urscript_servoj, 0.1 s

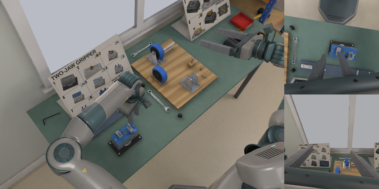R joints 82 78 -29 144 74 -81 -111, 500 -342 516, 94 17 -30, 10 -97 -24, 128. L joints 100 18 -94 99 -77 87 -83, 555 5 193, -7 -3 -100, -30 96 -1, 38. Torso joints 658. Base. Camera 173 350 1212, 37 -38 -85, -66 -75 4
servoj([1.4396, 1.3595, -0.4977, 2.5174, 1.2857, -1.4146, -1.9296]) # right
rq_move(0) # right
servoj([1.7404, 0.3127, -1.6410, 1.7222, -1.3370, 1.5101, -1.4444]) # left
rq_move(179) # left
set_torso([0.658])
set_base([0.000, 0.000, 0.0000])

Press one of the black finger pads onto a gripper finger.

servoj([1.4427, 1.3562, -0.4979, 2.5177, 1.2864, -1.4182, -1.9288]) # right
servoj([1.6523, 0.2542, -1.6395, 1.5342, -1.2762, 1.4311, -1.2003]) # left
set_base([0.000, 0.000, 0.0003])
